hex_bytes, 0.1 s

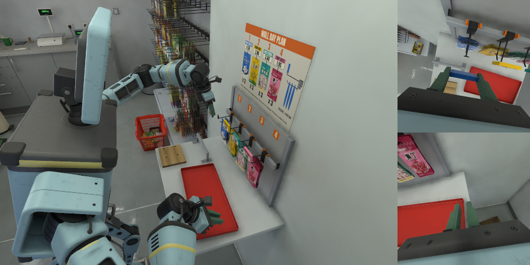R 68 703 429, 73 64 23, 31 -1 -95, 14. L 59 549 935, 26 96 8, 30 -1 -95, 59. Base. Camera 1674, 0 59 80, 100 0 0

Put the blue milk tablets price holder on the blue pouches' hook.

800800800800800800DEB84B8038128008008008CD800800800
